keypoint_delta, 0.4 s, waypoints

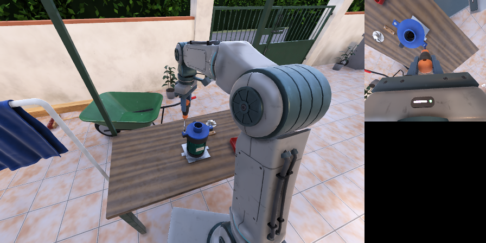R 17 357 494, 0 100 -1, -51 -1 -86, 31. Base. Head 7 42. Camera 750, 0 67 74, 100 0 0

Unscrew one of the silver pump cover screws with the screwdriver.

R499500498510500459478499542 B500500500 E499500
